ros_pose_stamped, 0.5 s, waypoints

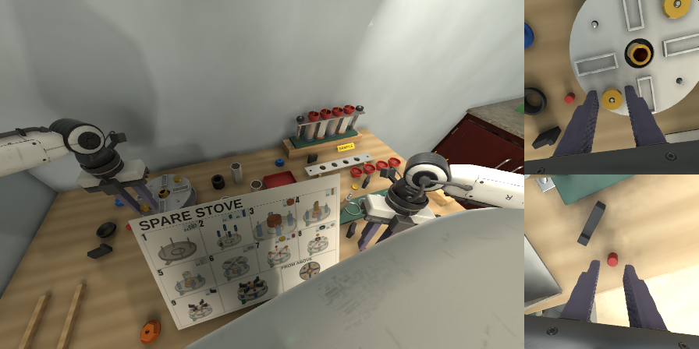R 177 -379 868, -17 12 -98, -60 -80 0, 32. L 545 182 903, 0 0 -100, -19 -98 0, 36. Base. Head -24 49. Camera 141 -32 1369, 60 -27 -75, -41 -91 0
right_pose: {position: {x: 0.1771, y: -0.3793, z: 0.8676}, orientation: {x: -0.944, y: 0.312, z: 0.101, w: 0.032}}
right_gripper: {position: 0.0323}
left_pose: {position: {x: 0.5450, y: 0.1825, z: 0.9034}, orientation: {x: -0.995, y: 0.097, z: -0.002, w: 0.001}}
left_gripper: {position: 0.0363}
base: {forward: 0.0000, left: 0.0000, turn_left: 0.000}
head: {pan: -0.418, tilt: 0.849}

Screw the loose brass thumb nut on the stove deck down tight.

right_pose: {position: {x: 0.1770, y: -0.3794, z: 0.8673}, orientation: {x: -0.944, y: 0.312, z: 0.101, w: 0.032}}
left_pose: {position: {x: 0.5444, y: 0.1825, z: 0.9033}, orientation: {x: -0.903, y: -0.429, z: -0.002, w: 0.000}}
